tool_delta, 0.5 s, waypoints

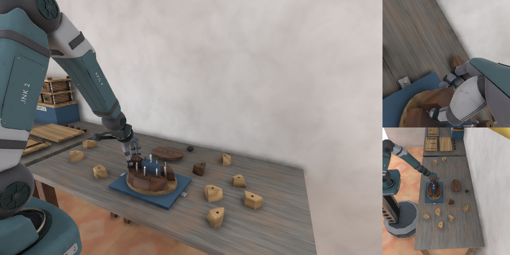R -230 417 744, 13 99 -2, 10 1 99, 40, tips 15 18 124, 24 71 125, 6 74 126. Base. Camera 514, 1 34 94, 100 -3 0

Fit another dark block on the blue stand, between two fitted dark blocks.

R501500511500499499484t501516498i498494499m500491497 B499500500
